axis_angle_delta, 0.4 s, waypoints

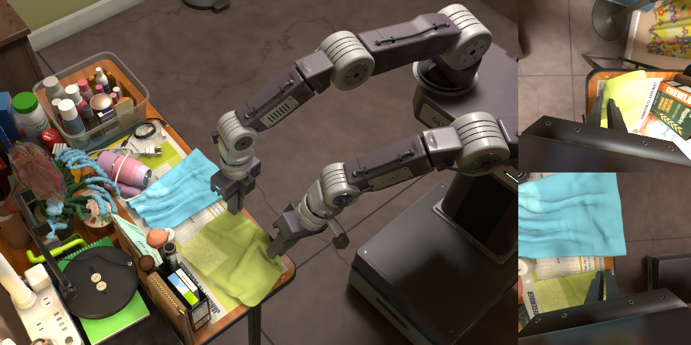R 578 -325 734, 7 1 -100, -99 -11 -7, 8. L 591 -167 759, 36 -24 -90, 90 -16 40, 13. Camera 1012 257 1905, -38 -43 -82, -76 65 0

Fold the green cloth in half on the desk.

right position: 0.7 0.0 0.0; rotation: -0.52 -0.85 -0.06 0.1; gripper: 0.0
left position: 0.0 0.0 -0.6; rotation: -0.64 -0.77 0.00 0.4; gripper: 0.6
